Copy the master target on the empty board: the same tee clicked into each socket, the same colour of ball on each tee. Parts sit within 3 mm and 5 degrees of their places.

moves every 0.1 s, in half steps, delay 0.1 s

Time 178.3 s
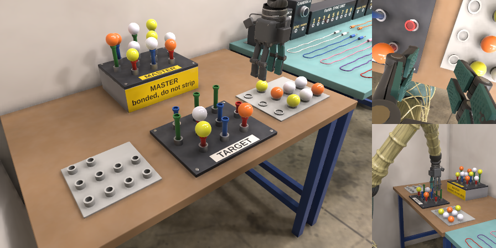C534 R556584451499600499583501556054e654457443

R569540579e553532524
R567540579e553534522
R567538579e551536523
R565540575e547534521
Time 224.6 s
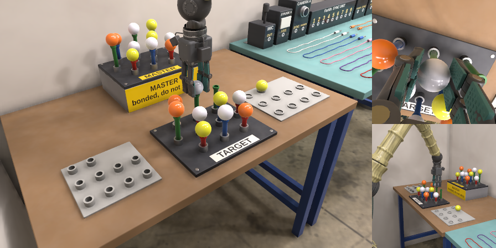C534 R502593447500600500583500556040e586454417

R500500500
R500492500
R500478500
R500452498e528482497
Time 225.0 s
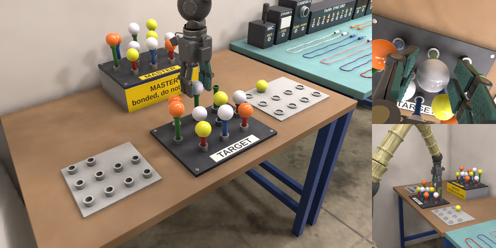C534 R502593447500600500583500556054e586454417

R502424498
R509412505
R517414512
R535440526
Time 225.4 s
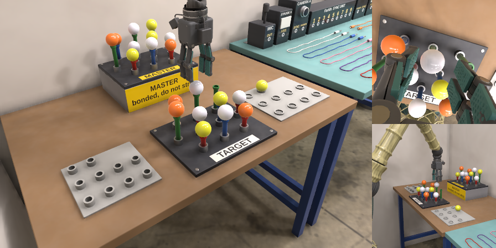C534 R503579447500600500583500556054e594448414

R557474544
R571506557
R575528560e549504539
R575542556e543510544
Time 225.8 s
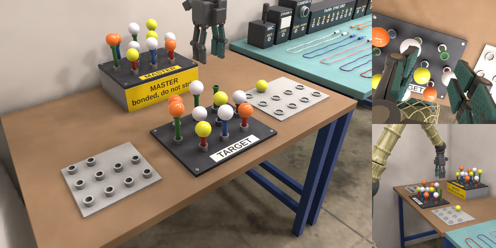C534 R514571456500600500583500556054e606445417

R573546556
R575548556
R575548556
R575546556
